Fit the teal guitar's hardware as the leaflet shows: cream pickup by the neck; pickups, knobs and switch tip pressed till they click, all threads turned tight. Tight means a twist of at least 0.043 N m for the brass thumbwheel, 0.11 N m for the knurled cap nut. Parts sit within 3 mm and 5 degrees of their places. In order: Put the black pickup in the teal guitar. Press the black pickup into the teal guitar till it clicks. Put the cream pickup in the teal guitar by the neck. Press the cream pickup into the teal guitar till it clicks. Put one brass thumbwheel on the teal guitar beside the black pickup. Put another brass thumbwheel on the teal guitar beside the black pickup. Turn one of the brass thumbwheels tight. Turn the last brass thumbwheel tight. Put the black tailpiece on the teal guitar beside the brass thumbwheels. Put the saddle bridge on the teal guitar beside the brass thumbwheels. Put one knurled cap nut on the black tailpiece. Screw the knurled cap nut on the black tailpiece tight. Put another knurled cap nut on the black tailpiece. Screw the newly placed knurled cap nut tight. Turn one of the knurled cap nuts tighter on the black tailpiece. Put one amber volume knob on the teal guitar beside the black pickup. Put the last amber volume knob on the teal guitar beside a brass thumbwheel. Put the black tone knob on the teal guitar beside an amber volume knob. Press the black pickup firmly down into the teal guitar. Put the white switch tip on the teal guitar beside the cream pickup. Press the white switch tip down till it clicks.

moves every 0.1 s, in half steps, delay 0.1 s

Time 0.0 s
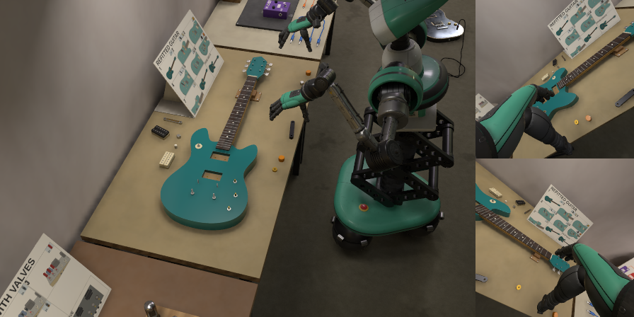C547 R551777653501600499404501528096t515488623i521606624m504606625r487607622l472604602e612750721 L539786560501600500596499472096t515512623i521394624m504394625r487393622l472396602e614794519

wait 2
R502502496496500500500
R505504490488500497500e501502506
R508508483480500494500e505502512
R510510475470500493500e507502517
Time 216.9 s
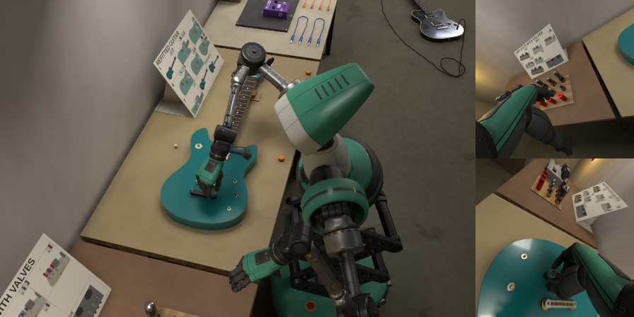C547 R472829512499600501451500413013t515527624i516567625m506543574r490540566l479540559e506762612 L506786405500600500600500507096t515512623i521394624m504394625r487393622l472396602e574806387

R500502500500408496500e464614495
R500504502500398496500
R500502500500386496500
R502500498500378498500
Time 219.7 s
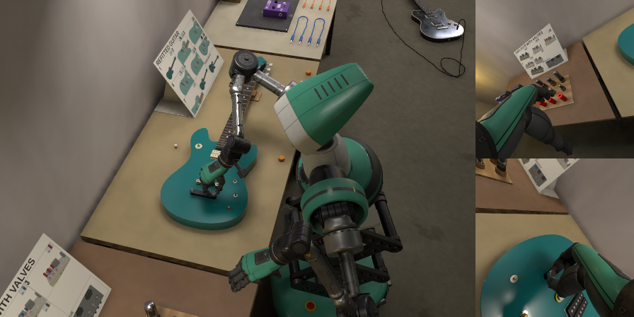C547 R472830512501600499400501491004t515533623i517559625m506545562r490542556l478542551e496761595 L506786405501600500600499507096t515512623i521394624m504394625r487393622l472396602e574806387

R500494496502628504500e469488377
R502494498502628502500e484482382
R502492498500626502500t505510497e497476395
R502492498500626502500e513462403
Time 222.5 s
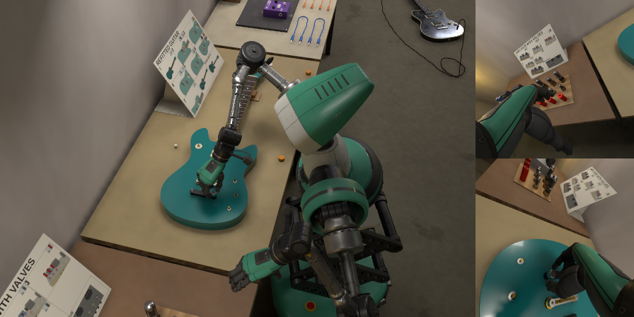C547 R472829512500600501436501423012t515527625i515567625m506542573r490539565l478539559e506758610 L506786405500600500600500507096t515512623i521394624m504394625r487393622l472396602e574806387

R500502498498414498500m500501501e476596516
R500502500500410496500e468608503
R500502502500400496500
R500500500500388496500
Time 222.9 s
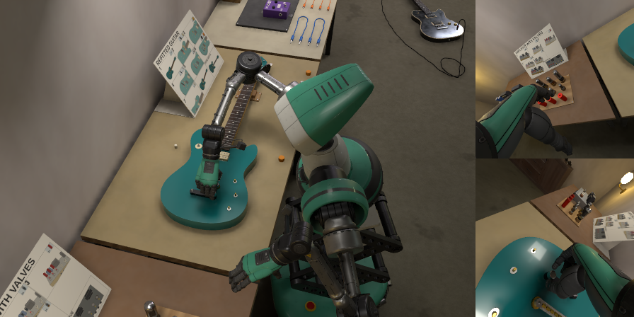C547 R472829512499600501498501400013t515527625i515567625m507543574r490540566l478539559e500778612 L506786405500600500600500507096t515512623i521394624m504394625r487393622l472396602e574806387

R502502498500380496500
R502500498500376496500t500501500
R502500498502376496500t500506500i500496500e453514397
R502500498502376498500
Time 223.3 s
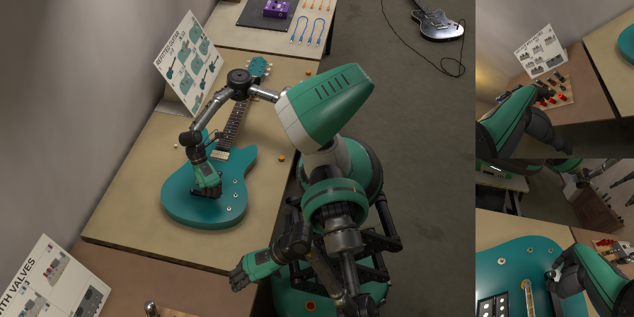C547 R472829512500600499572500431012t515528625i515566625m507543574r490540566l478539559e491785596 L506786405501600500600499507096t515512623i521394624m504394625r487393622l472396602e574806387

R502498498502404498500t500505500i500495500
R502500500502448498500t500501500i501495500e486496451
R502500500502482500500t500501499i501495500
R502500500502494500500i501495500
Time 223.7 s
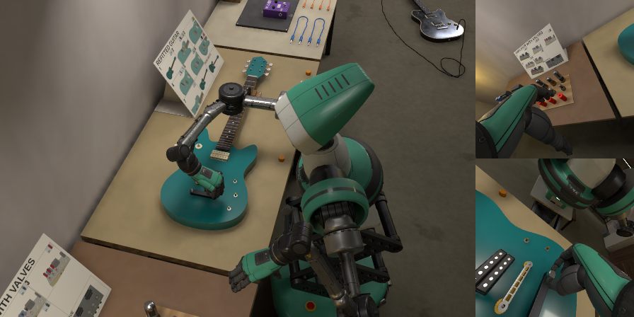C547 R472829512500600499598500478006t515531625i516561626m507543574r490540566l478539559e487784585 L506786404501600500600499507096t515512623i521394624m504394625r487393622l472396602e574806387

R500500500502526500500t500507498i500496498r500500499
R498500500502576500500t501513497i501493497m500500497r500500497l501501498e517500562
R498500502500612502500t501517496i502490496
R500500504498624502500t502515496i502489496m500500497r500500497l501501497e545488608
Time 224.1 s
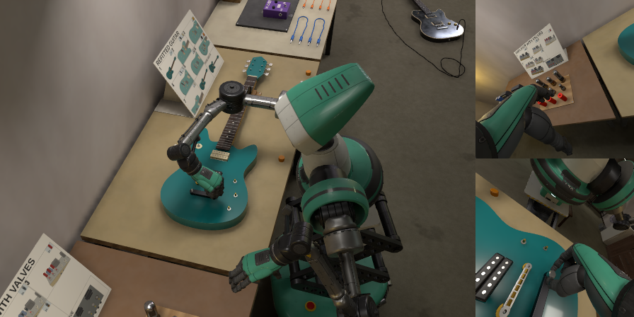C547 R472829512500600500591500459005t515532624i516559625m507544573r490540565l479539559e488784589 L506786404500600501600499507096t515512623i521394624m504394625r487393622l472396602e574806387

R502500502498626502500m500500497r500500497
R502500502498628502500i501488496m500500497l500500498
R502498500498620502500t504512496m500500497r500500497l500500498e550454567
R500498500498608502500
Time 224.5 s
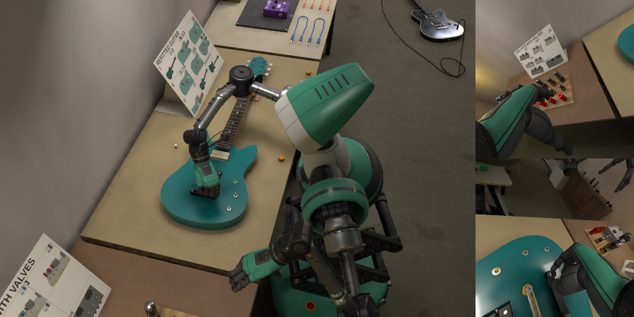C547 R472830512500600501518501402003t513534624i516560625m507544569r491540561l479540555e500779612 L506786405500600500600499507096t515512623i521394624m504394625r487393622l472396602e574806387

R500498500498598502500m500500497r499500497l500501498e532440525
R500496500498594502500
R500496500498592504500t505513496m500500497r500501498l500501498e511448493
R500496500500592504500
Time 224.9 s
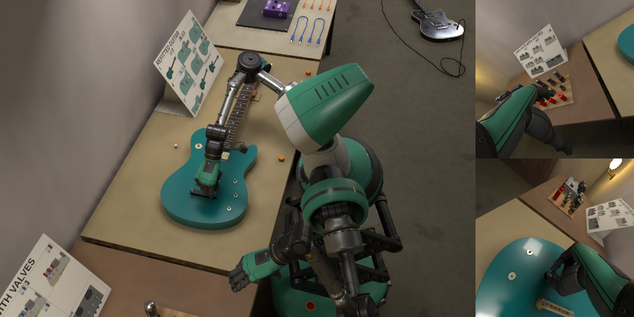C547 R472830512501600500452501412004t514533624i516560625m507544566r490540558l478541553e504768614 L506786405501600500600499507096t515512623i521394624m504394625r487393622l472396602e574806387

R500496500500598502500m500501498r500501499l500501498e484456454
R500496498500606502500
R500494496500616504500m500501499r499501499e462456410
R500494496500622504500e460458386
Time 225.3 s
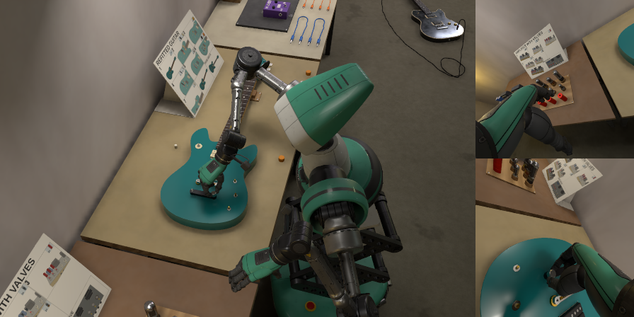C547 R472830512501600500411501454004t515533624i516560625m507545564r490541557l478542551e501762607 L506786405500600500600500507096t515512623i521394624m504394625r487393622l472396602e573806387

R500494498500626504500
R500494498502628502500r500502499e467486377
R500494498502628502500e474496383
R500494498502626502500e481506394
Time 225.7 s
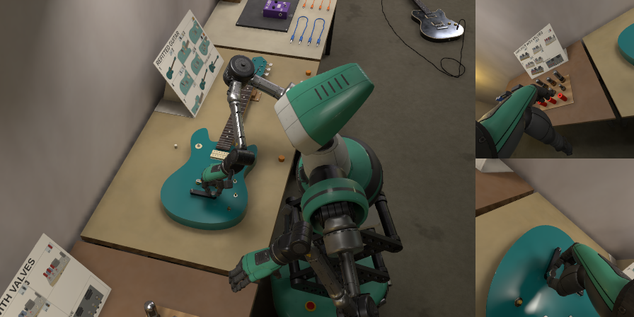C547 R472830512501600499411501546004t515534624i516560625m507545563r490543556l478542551e493757580 L506786405501600500600499507096t515512623i521394624m504394625r487393622l472396602e573806387

R500494498502626502500e499488403
R500494500502624502500e514470411
R500492498502588502500e520466438
R498492498500542502500
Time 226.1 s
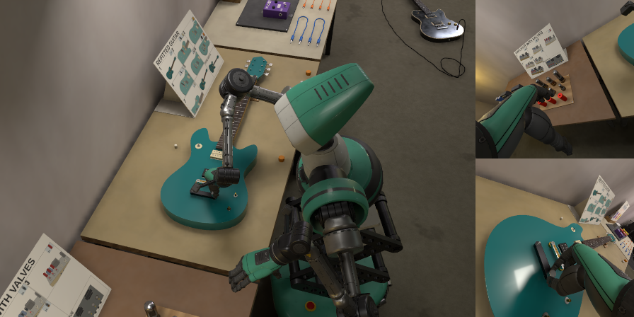C547 R472830512500600500467501594004t515534624i516560625m507545563r490543555l478542550e493755566 L506786405501600500600499507096t515512623i521394624m504394625r487393622l472396602e573806387

R500494500500510500500
hold
hold
Rt501507498i501492497
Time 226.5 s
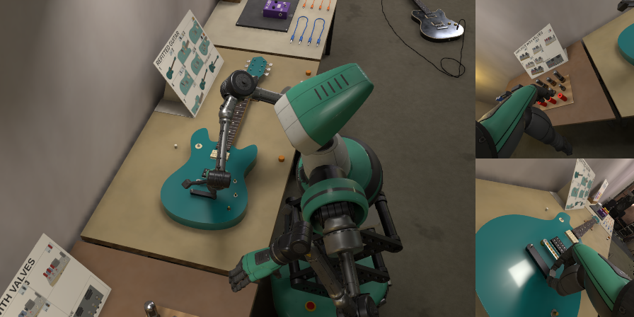C547 R472830512500600500485500599004t516534624i515560625m507545563r490543555l478542550e494753562 L506786405500600500600499507096t515512623i521394624m504394625r487393622l472396602e573806387

Rt500501500i500499500
Rt500499500i500501500
Rt500499500i500501500
R500498500t501498500i500501500
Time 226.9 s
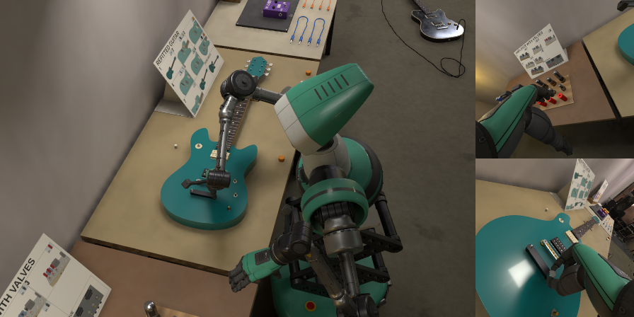C547 R472829512500600500485500599007t515533624i515562626m507545563r490543555l478542550e494753562 L506786405500600500600500507096t515512623i521394624m504394625r487393622l472396602e573806387

Rt501498500i500502500
Rt500493500i500507500m500499503r500498502l500499502
Ri500505500r500499504l500499503
Rm499499507r500498507l501498506
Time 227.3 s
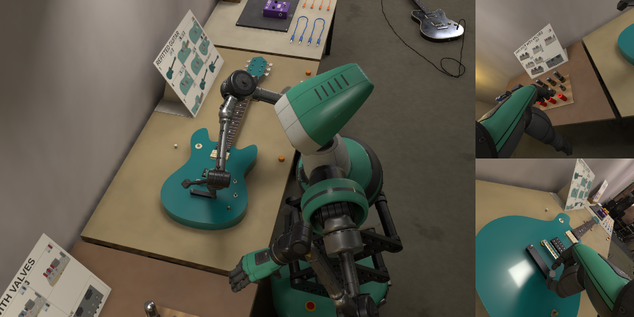C547 R472829512500600500485500599015t515527624i515568626m507544565r490542558l478541552e494753562 L506786405501600500600499507096t515512623i521394624m504394625r487393622l472396602e573806387

Rm499499507l501499503
Rm500500506r500500504
Rm500500503r500500502l500500502
R500492500m500500502r500500502
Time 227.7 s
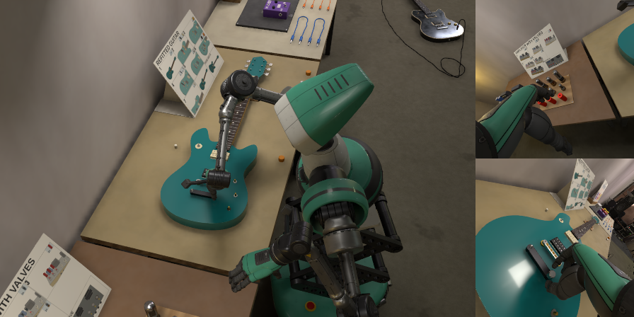C547 R472829512500600500485500599016t515525624i515569626m506543572r490541563l478540556e494753562 L506786405500600500600499507096t515512623i521394624m504394625r487393622l472396602e573806387

R500472500
R497448510500498500500r500500502l500500502e521462510
R489432533500492500500r500499501e531446533
R478434562500484500500r500499501e530452565
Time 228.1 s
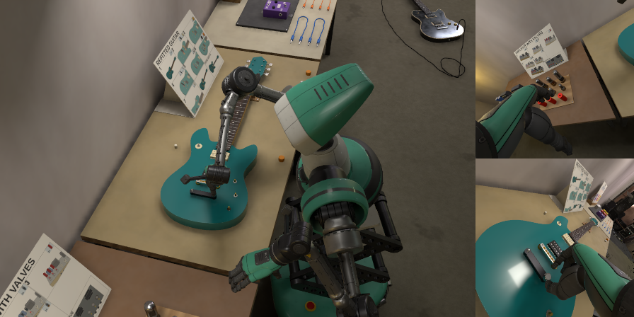C547 R471821514500600500482500598016t515525624i515569626m506543574r490541566l478540559e498747565 L506786404500600500600499507096t515512623i521394624m504394625r487393622l472396602e574806387

R468456591500474498500l501499501e524472594
R460480613502468498500e524488613
R457494621502466500500e528500619
R459498619502468500500e529516621
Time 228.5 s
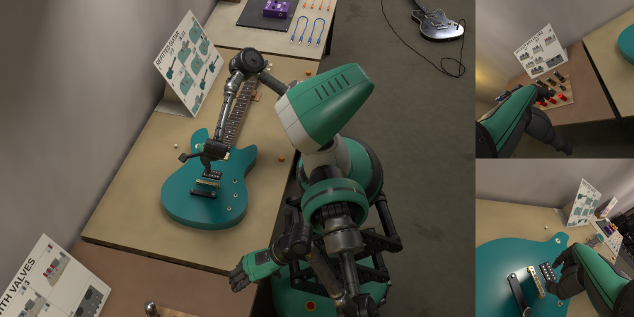C547 R464815535500600500463500593016t515525624i515569626m506543574r490540566l479539560e503744586 L506786405501600501600499507096t515512623i521394624m504394625r487393622l472396602e574806387

R459498617502468500500
R459500619502468500500
R459500617500466500500
R462500605500470500500e545560602
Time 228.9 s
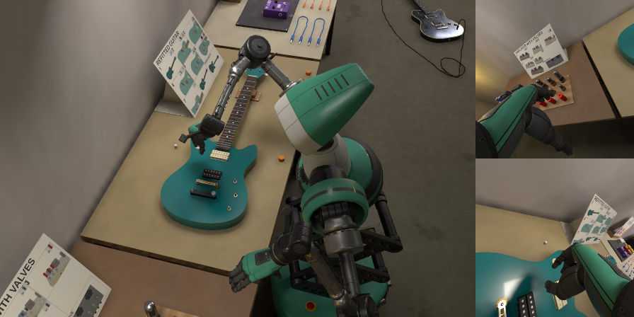C547 R455815558500600499442501582016t515525624i515569626m506543574r490540566l479539560e511750610 L506786405500600501600500507096t515512623i521394624m504394625r487393622l472396602e574806387

R470500586502476500500e533564579
R478502564502484500500e527546555
R484500545502488500500
R489500529502492500500
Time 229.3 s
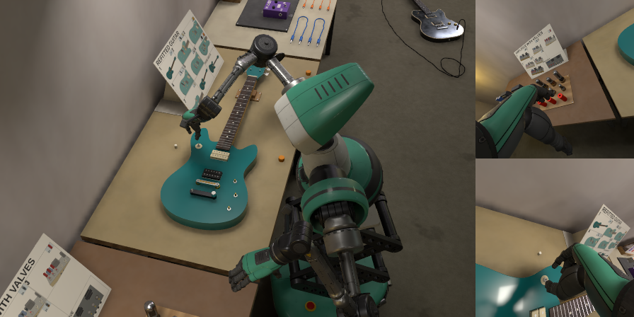C547 R451815571501600499433501574016t515525624i515569626m506543574r490540566l479539560e517758621 L506786405500600500600499507096t515512623i521394624m504394625r487393622l472396602e574806387

R495500516
R497500506500498502500
hold
hold
